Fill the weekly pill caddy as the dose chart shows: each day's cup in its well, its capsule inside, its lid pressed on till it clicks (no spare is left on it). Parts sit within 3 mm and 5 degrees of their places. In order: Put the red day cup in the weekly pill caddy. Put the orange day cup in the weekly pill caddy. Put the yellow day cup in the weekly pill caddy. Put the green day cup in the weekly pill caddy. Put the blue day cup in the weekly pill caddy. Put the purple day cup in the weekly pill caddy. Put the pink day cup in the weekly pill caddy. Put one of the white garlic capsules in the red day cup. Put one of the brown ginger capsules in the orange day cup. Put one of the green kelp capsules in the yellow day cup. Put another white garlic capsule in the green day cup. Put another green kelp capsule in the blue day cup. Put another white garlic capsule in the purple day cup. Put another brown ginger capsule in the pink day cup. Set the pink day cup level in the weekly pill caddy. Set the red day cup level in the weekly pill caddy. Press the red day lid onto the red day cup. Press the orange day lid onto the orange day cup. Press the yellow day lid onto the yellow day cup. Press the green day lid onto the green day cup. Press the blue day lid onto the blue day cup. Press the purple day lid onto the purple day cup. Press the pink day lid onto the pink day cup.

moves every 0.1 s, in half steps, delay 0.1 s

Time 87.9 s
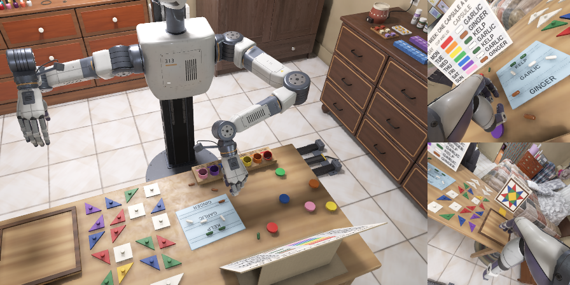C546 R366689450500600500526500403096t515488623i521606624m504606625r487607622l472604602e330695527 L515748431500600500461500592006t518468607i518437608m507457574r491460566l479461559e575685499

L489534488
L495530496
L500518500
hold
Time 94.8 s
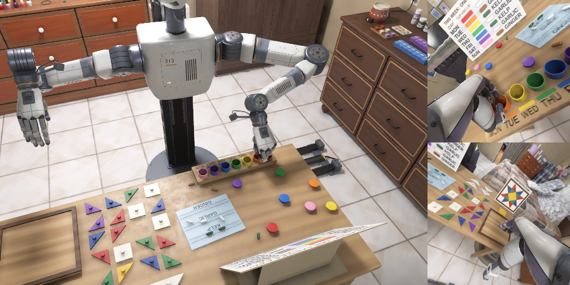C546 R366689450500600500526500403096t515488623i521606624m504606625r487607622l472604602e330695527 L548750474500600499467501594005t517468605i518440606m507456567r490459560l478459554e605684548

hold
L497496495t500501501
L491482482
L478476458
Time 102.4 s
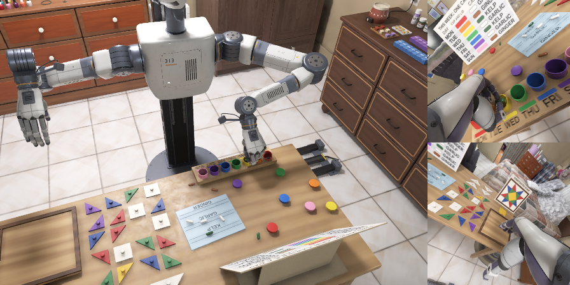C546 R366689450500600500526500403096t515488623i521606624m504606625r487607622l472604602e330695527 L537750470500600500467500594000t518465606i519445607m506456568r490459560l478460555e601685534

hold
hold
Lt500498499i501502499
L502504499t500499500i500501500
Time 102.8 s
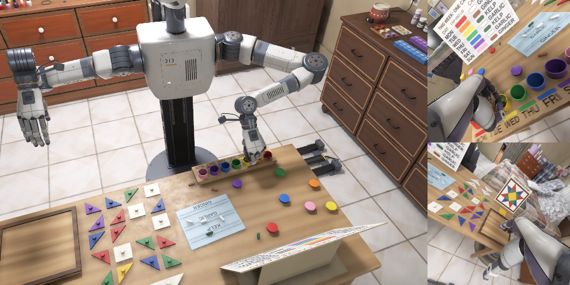C546 R366689450500600500526500403096t515488623i521606624m504606625r487607622l472604602e330695527 L537750470500600500467500594000t518465606i519445607m506456568r490459560l478460555e601685534

Lt500502500i500498500
L500504500t500504501i499496500
Lt500505501i499495500
hold
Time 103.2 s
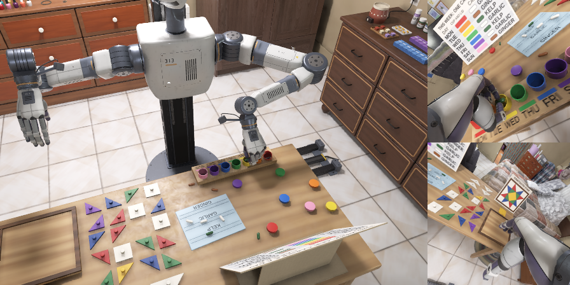C546 R366689450500600500526500403096t515488623i521606624m504606625r487607622l472604602e330695527 L537750470500600500467500594002t518467606i519443606m506456568r490459560l478460555e601685534

Lt500504500i499496501
Lt500504501i499495502
Lt500504501i499495502
Lt500504502i499494503
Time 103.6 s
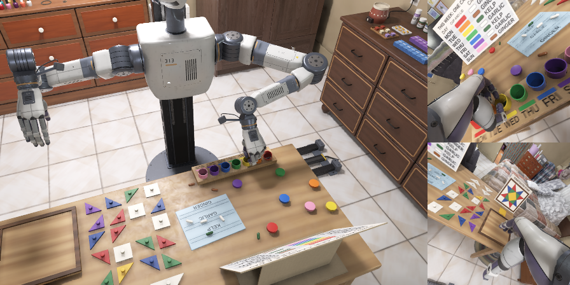C546 R366689450500600500526500403096t515488623i521606624m504606625r487607622l472604602e330695527 L537750470500600500467500594004t518468605i519443606m506456568r490459560l478460555e601685534

Lt500505502i499493503
hold
L498496492i498492503
L490484481t499506502
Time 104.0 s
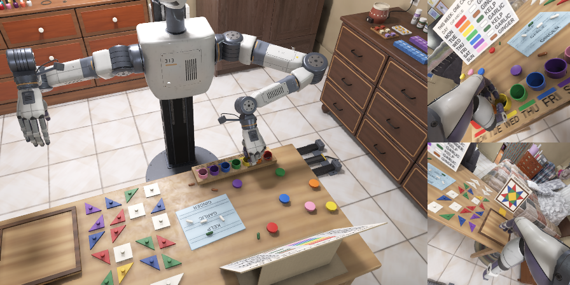C546 R366689450500600500526500403096t515488623i521606624m504606625r487607622l472604602e330695527 L537750470500600500467499594004t518468605i519442606m506456568r490459560l478460555e601685534

L475474461t499506503i498491504
L456478437500498500500t500499501i500498501m500500502r500500502l500500501
L439488414500496500500t500496500i501502499m500501504r500501503l500501502
L430496401500494500500t500496499m500501505r500502503l501501503
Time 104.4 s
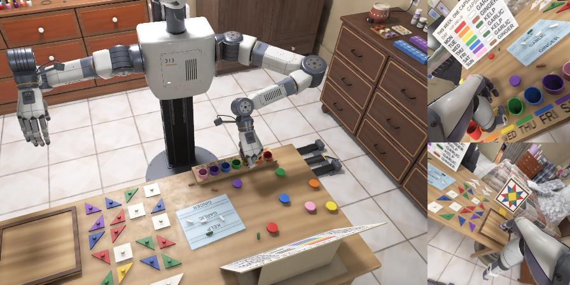C546 R366689450500600500526500403096t515488623i521606624m504606625r487607622l472604602e330695527 L530746459500600500465500594010t518471607i518435609m506456570r490459562l478461556e595684522

L426498394i500502499m500500504r500501503
L429500395499496498500l501500502
L426500394497496499500r500500502
L427500396498496501500m500500501r500499502l500500501
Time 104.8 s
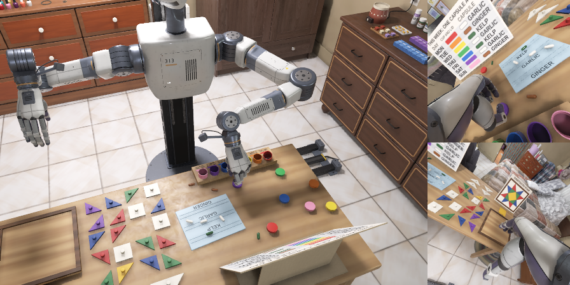C546 R366689450500600500526500403096t515488623i521606624m504606625r487607622l472604602e330695527 L517746439500600501463500593007t518469607i518437608m506456573r490460565l479461559e580685503

L427500396498496501500l500500501
L432500400498496501500
L436502407497496499500
L443506417497496499500
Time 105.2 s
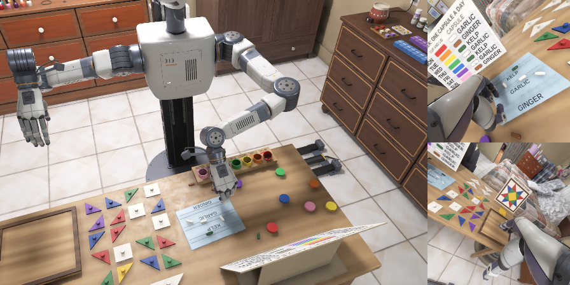C546 R366689450500600500526500403096t515488623i521606624m504606625r487607622l472604602e330695527 L504746420500600500460499592007t518469606i518437608m506457574r490460566l479461559e562686490

L456516433
L469528453498498501500
L483536473498498501500
L493532488
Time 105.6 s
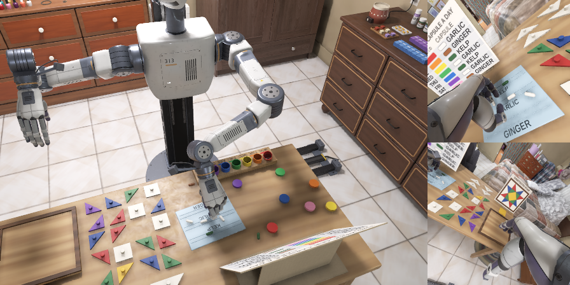C546 R366689450500600500526500403096t515488623i521606624m504606625r487607622l472604602e330695527 L497750410500600500459500591007t518469606i518437608m506457574r490460566l479461559e551689486

L500524496
hold
hold
hold
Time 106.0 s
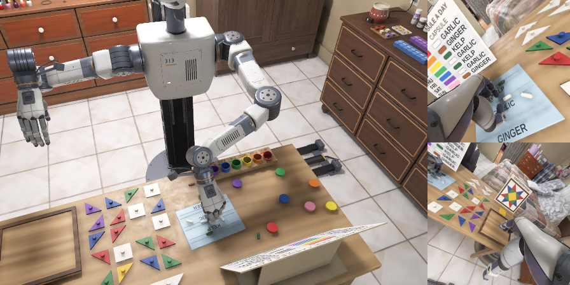C546 R366689450500600500526500403096t515488623i521606624m504606625r487607622l472604602e330695527 L497753409500600500458500591007t518469606i518437608m506457574r490460566l479461559e550691485

L493512490500502500500t500497500i501503500
L487524480500504500500t500496498i501505498m500500499r500500499
L485534481t500498500i500502500m500500501r500501500
L492530489500504500500t501495497i501505497m500500499r500500499l500500499
L498520496t500500501i500500501m500500501r500500501l500499500
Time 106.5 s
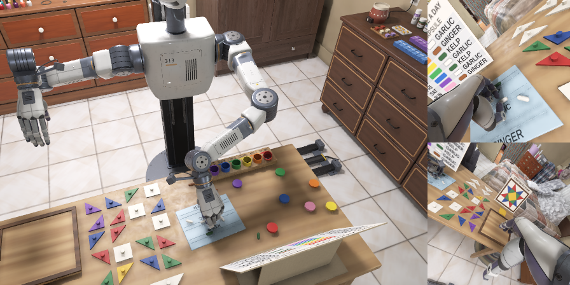C546 R366689450500600500526500403096t515488623i521606624m504606625r487607622l472604602e330695527 L495758406500600500460500592002t518466606i518440607m506457574r490460566l479461559e546693485

Lt500498499i500504499m500500499r500500499l500500499
L500506500t500497499i500505498m500500497r500500497l501500497
Lt500499500i501504498l501499497
Li501503499m500500497r500500497l501499497
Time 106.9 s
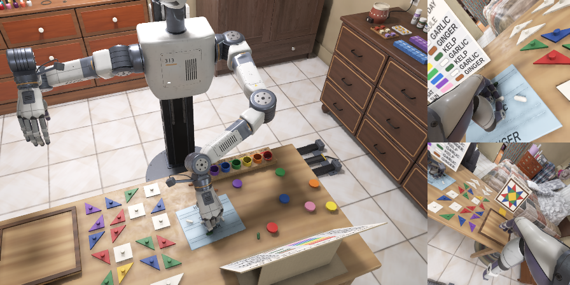C546 R366689450500600500526500403096t515488623i521606624m504606625r487607622l472604602e330695527 L495759406500600500461500592000t518463604i519442607m506457572r490460564l479461557e546694485

Lt500500502i500502500m500500497r500500497l500500498
Lt500502502i500501500m500500497l500500498
Lr500499498
L500504500r500499500l500500501
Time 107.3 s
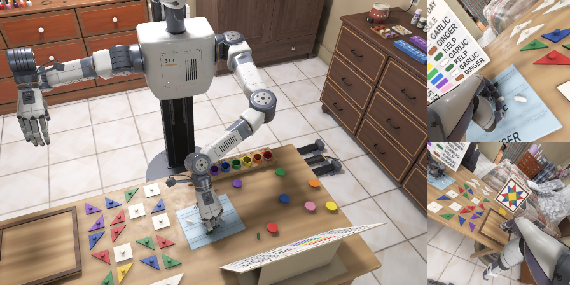C546 R366689450500600500526500403096t515488623i521606624m504606625r487607622l472604602e330695527 L495759406500600499461500592000t518463604i519442607m507457568r490460561l479460554e546694485

Lt500502502m500500502r500499501
Li500500501r500500502l500500502
Lt500502502m500500503r500500502
Lr500500502l501500502
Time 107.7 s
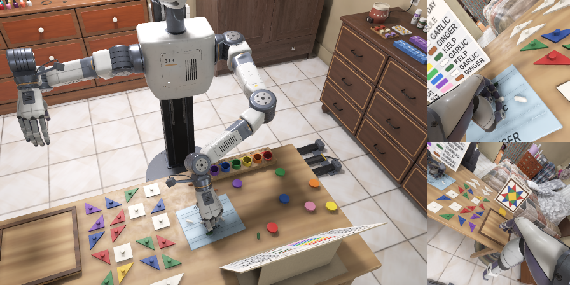C546 R366689450500600500526500403096t515488623i521606624m504606625r487607622l472604602e330695527 L495759406500600500461500592000t518464604i519442607m507457570r490459562l478460556e546693485

L501504502m500500502
hold
Lt500501501i500501499
Lt500500501i500502499m500500499r500500499l500500499
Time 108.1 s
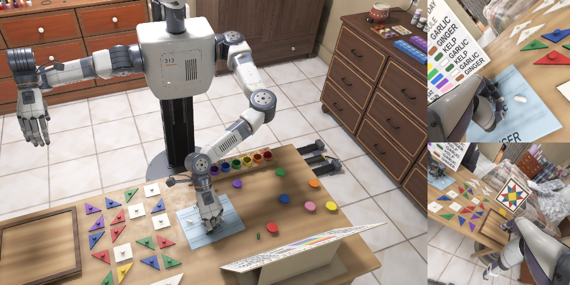C546 R366689450500600500526500403096t515488623i521606624m504606625r487607622l472604602e330695527 L495759406500600500461500592000t518464605i519442608m507457572r490459564l479460557e546693485

L500500500m500500497r500500498l500500498
L500484500t500499501i500503499r500500497
L502464504m500500497l500499498
L507440514t500498500
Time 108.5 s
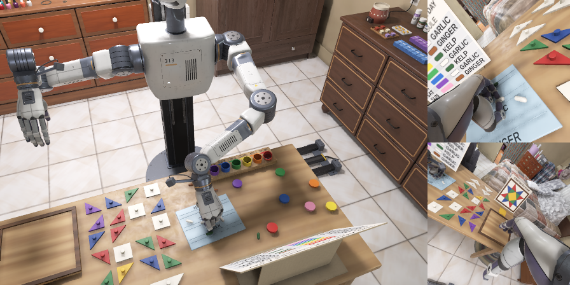C546 R366689450500600500526500403096t515488623i521606624m504606625r487607622l472604602e330695527 L495757406500600500461500592000t518465606i519443607m507457569r490459561l479460556e546692485

L516434530500502500500t500497499m500499499
L529446550
L538468568502502499500r499499499
L544488579502502499500
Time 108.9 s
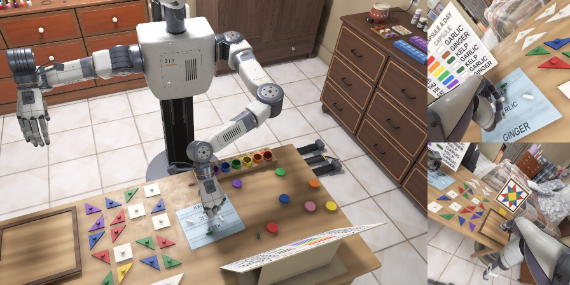C546 R366689450500600500526500403096t515488623i521606624m504606625r487607622l472604602e330695527 L498746412500600499462501592000t518464606i519444607m507456568r490459560l479459555e556686488

L544498583
L544500583500502500500
L545500582502504499500
L545502582
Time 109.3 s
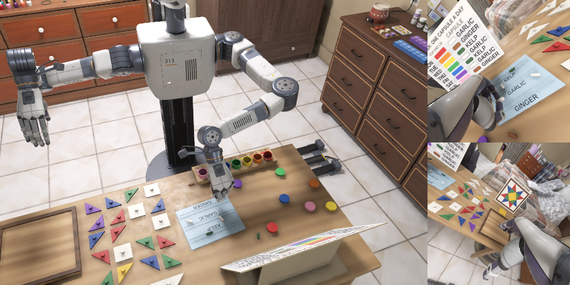C546 R366689450500600500526500403096t515488623i521606624m504606625r487607622l472604602e330695527 L506745428500600499463501593000t518464606i519444607m507456568r490458560l478459554e570685495

L546502584
L544500583
L544500583501502502500
L545502582
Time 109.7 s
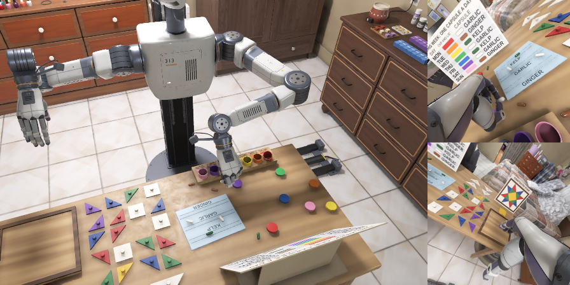C546 R366689450500600500526500403096t515488623i521606624m504606625r487607622l472604602e330695527 L514745444500600499464501593000t518464606i519444607m507456568r490458560l478459554e582684505

L545502581502504499500
L542504575
L535506567
L529514555
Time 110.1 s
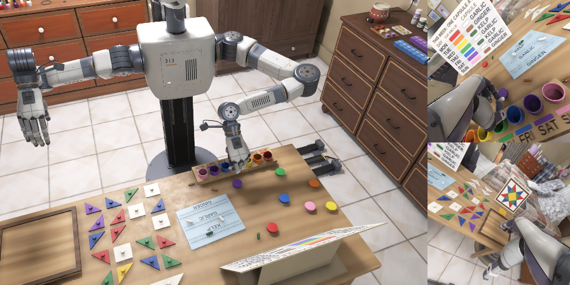C546 R366689450500600500526500403096t515488623i521606624m504606625r487607622l472604602e330695527 L522746459500600500466500594000t518464606i519444607m507456568r490458560l478459554e591684516

L522520542
L512522523
L505520509
hold
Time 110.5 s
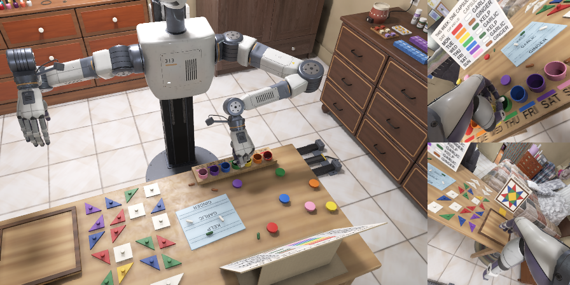C546 R366689450500600500526500403096t515488623i521606624m504606625r487607622l472604602e330695527 L526749466500600500466500594000t518464606i519444607m507456568r490458560l478459554e594686521

hold
hold
L500504500500502500500t500498499i500501500
Lt500499500
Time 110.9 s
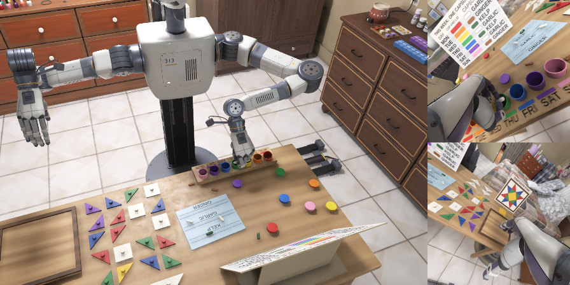C546 R366689450500600500526500403096t515488623i521606624m504606625r487607622l472604602e330695527 L526750466500600500466500594000t518464606i519444607m507456568r490458560l478459554e594686521

Lt500502500i500498500
Lt500504501i499496500
Lt500504500
hold
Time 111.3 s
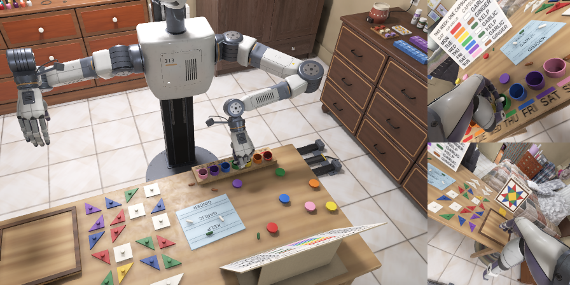C546 R366689450500600500526500403096t515488623i521606624m504606625r487607622l472604602e330695527 L526750466500600500467500594002t517466605i519442606m507456568r490458560l478459554e594686521

Lt500503501i499497501
Lt500503501i499496501
Lt500504502i499496502
Li499495502
Lt500505502
L501500497t500505503
L499496494t500506503i499494503
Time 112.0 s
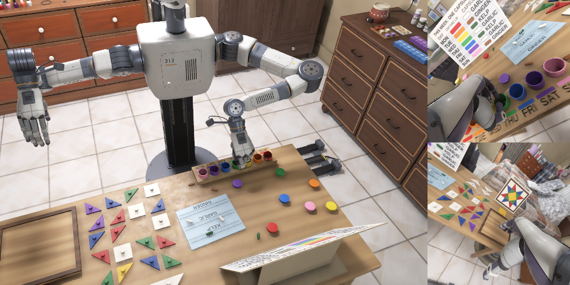C546 R366689450500600500526500403096t515488623i521606624m504606625r487607622l472604602e330695527 L526750467500600500467500594003t518466605i519441606m507456568r490458560l478459554e594686521

L494484480
L486474460500498500500t499506503i499494503
L474476428t499502501i499497501m500500501r500500501l500500501
L463488404500498500500t500498499i500501499m500501504r500500502l500500502
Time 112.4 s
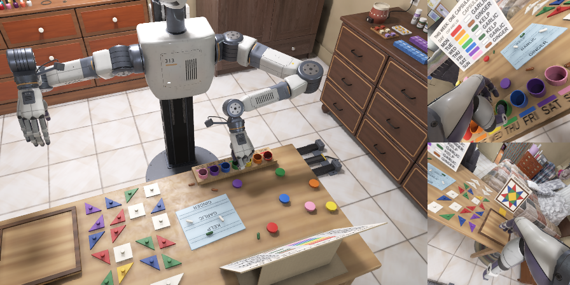C546 R366689450500600500526500403096t515488623i521606624m504606625r487607622l472604602e330695527 L524746460500600500466500594011t517472608i517436609m507456568r490458560l478459555e591684516

L458496386500498500500t500497499m500501505
L456498381498496501500t500498499m500500504r500500502l500500502
L456498381498496501500m500500503r500500502
L455500379r500500502
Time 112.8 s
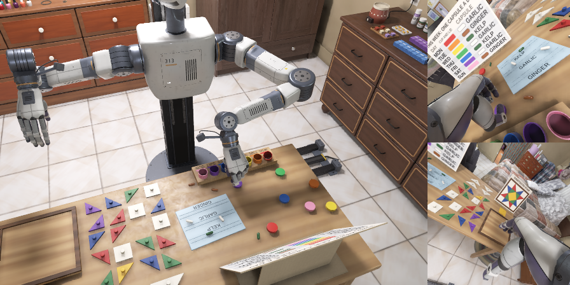C546 R366689450500600500526500403096t515488623i521606624m504606625r487607622l472604602e330695527 L516746438500600500464500593007t517469606i518437608m507457573r490458563l478459557e579685502

L457500380500496500500r500500502l500500501
L457500380
L457500385r500501501
L459502393497498499500r500501501l501501501
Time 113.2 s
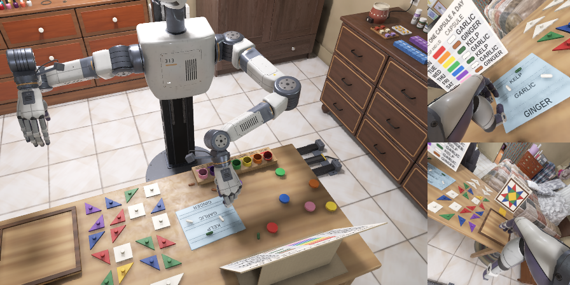C546 R366689450500600500526500403096t515488623i521606624m504606625r487607622l472604602e330695527 L508746415500600501463499593007t517469606i518437608m507457574r490459565l478459558e563685491

L466506405
L472514422497496499500r500501501
L480526445
L489536465l501501501
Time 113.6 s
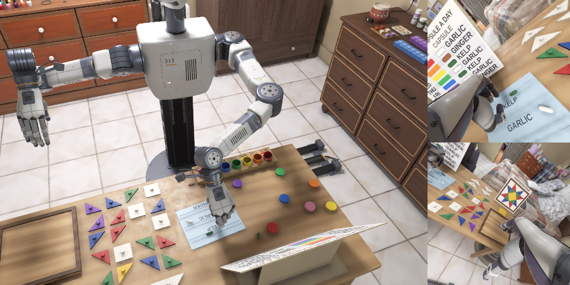C546 R366689450500600500526500403096t515488623i521606624m504606625r487607622l472604602e330695527 L503748399500600501461499592007t517469606i518437608m507457574r490460566l478460559e548687484

L496536484
L499526494
L500514500498500501500
hold
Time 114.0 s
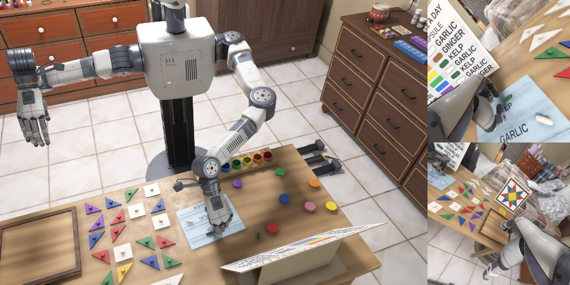C546 R366689450500600500526500403096t515488623i521606624m504606625r487607622l472604602e330695527 L502753397500600500461500592007t517469606i518437608m507457574r490460566l479461560e545690484

hold
L493512490t500498500i500502500
L484524482t500497499i500503499
L484532482t501491496i502509496m500500498r500499498l500500498
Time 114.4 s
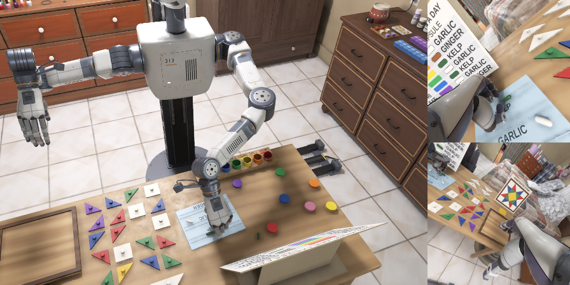C546 R366689450500600500526500403096t515488623i521606624m504606625r487607622l472604602e330695527 L501755396500600500461500592005t517467606i518438608m507457574r490460566l479461560e542692483

L490530489t500498499i500503499m499500500r500500499l500500499
L496520497t501493497i501507497m500500498r500499498l500499498
Lt500502501i499499502m500500501r500500501l500500501
Lt500499500i500502500m500500498r500500499l500500499
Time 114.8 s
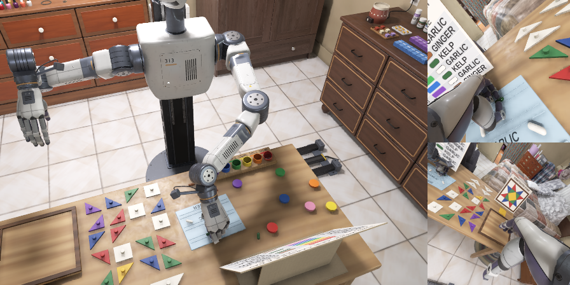C546 R366689450500600500526500403096t515488623i521606624m504606625r487607622l472604602e330695527 L500759394500600500461500592000t518464604i519443606m507457573r490460565l479461558e539693483

Lt501497499i501504499m500500497r500500497l501500497
Lt500498500i500503500r500500497l501499497
Lm500500497r500500497l501499498
L500504500t500499501i500501501m500500497r500500497l500500498
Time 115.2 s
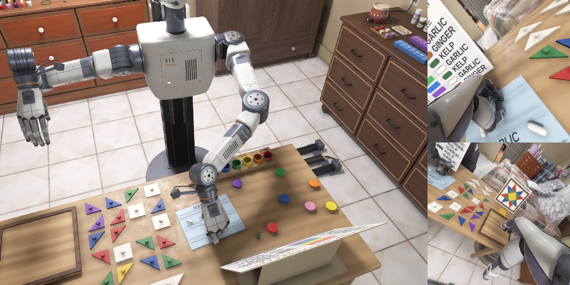C546 R366689450500600500526500403096t515488623i521606624m504606625r487607622l472604602e330695527 L500759394500600500461500592000t518464605i519443606m507457569r490460562l479460556e539693483

Lt500500501m500500497l500500498
L500504500t500501501i500500501m500499499r500499499
Lm500499501l500500501
Li499499501m500500502r500499501l500500502
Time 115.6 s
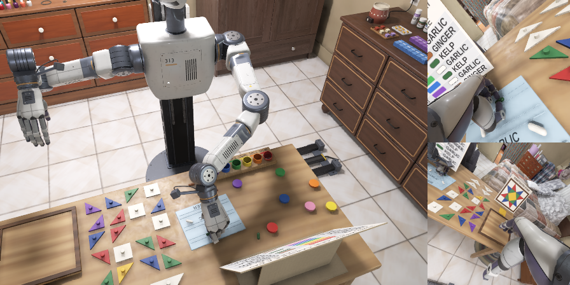C546 R366689450500600500526500403096t515488623i521606624m504606625r487607622l472604602e330695527 L500759394500600500461500592000t518465605i519443606m507456567r490459560l479460554e539693483

Lt500501501m500500503r500500502
Lt500500501i500500501r500500502l501500502
Lt500499500m500500501r500500501l501500501
L500502500m500500499r500500499l500500499
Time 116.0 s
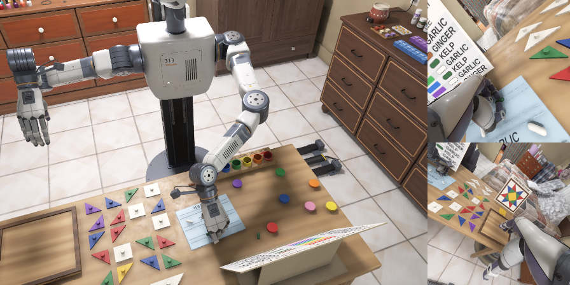C546 R366689450500600500526500403096t515488623i521606624m504606625r487607622l472604602e330695527 L500758394500600500461500592000t518465605i519443606m507456570r490459562l479460556e539693483

L500488500t500498500i500501500m500500498
L502468504500502500500
L505444513i500502500r500499499
L510432531500502500500i500502499m500500499
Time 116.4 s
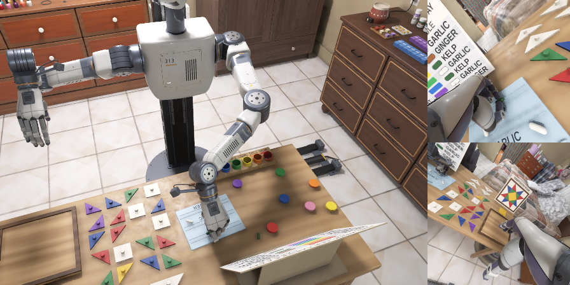C546 R366689450500600500526500403096t515488623i521606624m504606625r487607622l472604602e330695527 L500754395500600500462500592000t518464606i519443607m507456568r490459561l478460555e542690483

L513444554t500498499
L519464576i500503499l501499499
L521486588502502499500
L524496593
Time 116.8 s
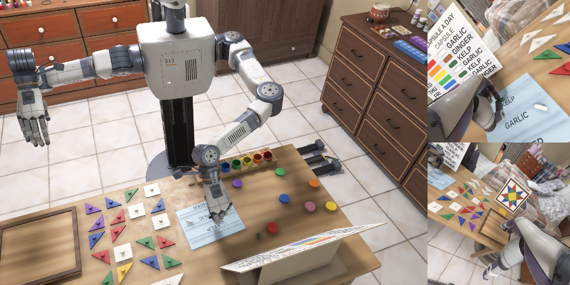C546 R366689450500600500526500403096t515488623i521606624m504606625r487607622l472604602e330695527 L503745408500600499462501593000t517464606i519444608m507456567r490458560l479459554e555685487

L524500593503504501500
L523500592e569502536
L523502592
L522502594502502499500
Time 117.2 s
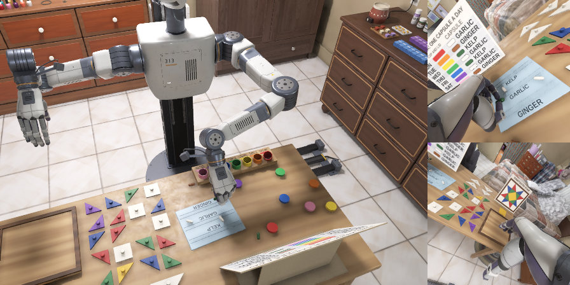C546 R366689450500600500526500403096t515488623i521606624m504606625r487607622l472604602e330695527 L507745425500600500464500593000t517464606i519444608m507456567r490458560l479459554e568685494

L524502593
L524502593500502500500
L523502592
L523502592503502501500
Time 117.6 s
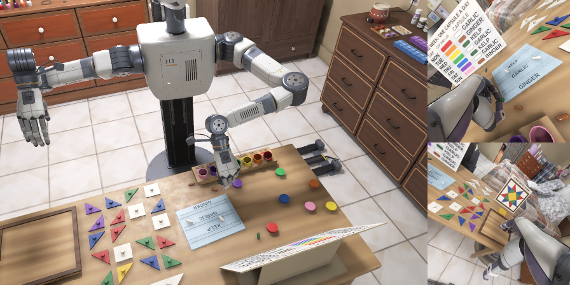C546 R366689450500600500526500403096t515488623i521606624m504606625r487607622l472604602e330695527 L511745443500600499465501594000t517464606i519444608m507456567r490458560l479459554e578685501

L521502588502502499500
L520506582502502499500
L515512567
L513518550503502501500
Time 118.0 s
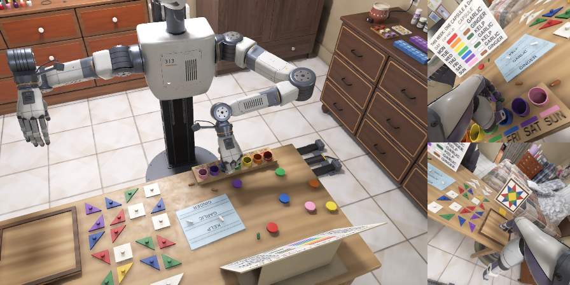C546 R366689450500600500526500403096t515488623i521606624m504606625r487607622l472604602e330695527 L514746459500600499466501594000t517464606i519444608m507456567r490458560l479459554e585685508

L509522529
L505522513
L499516503
hold
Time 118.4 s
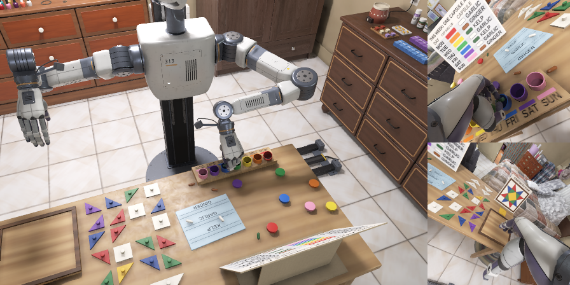C546 R366689450500600500526500403096t515488623i521606624m504606625r487607622l472604602e330695527 L515750462500600500467500594000t517464606i519444607m507456567r490458560l479459554e586687510

hold
hold
L500500500
hold
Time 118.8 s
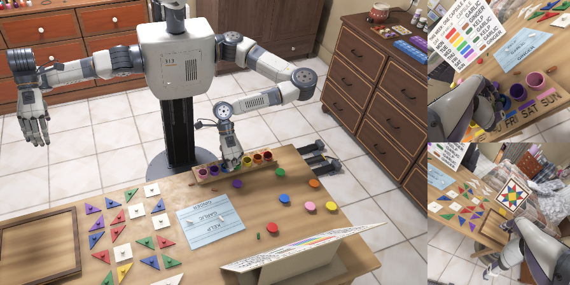C546 R366689450500600500526500403096t515488623i521606624m504606625r487607622l472604602e330695527 L515750462500600500467500594000t517465606i519444607m507456567r490458560l479459554e586687510

hold
hold
Lt500499500i500502499
L500502500t500499500i500501500
L500504500t500502500i500498500
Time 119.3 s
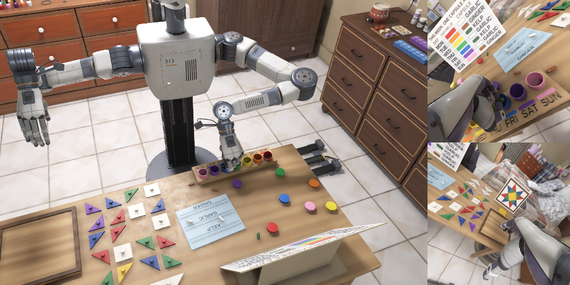C546 R366689450500600500526500403096t515488623i521606624m504606625r487607622l472604602e330695527 L515750462500600500467500594000t517465606i519444607m507456567r490458560l479459554e586687510

Lt500504500i499496500
Lt500505501i499495500
Lt500504501
hold
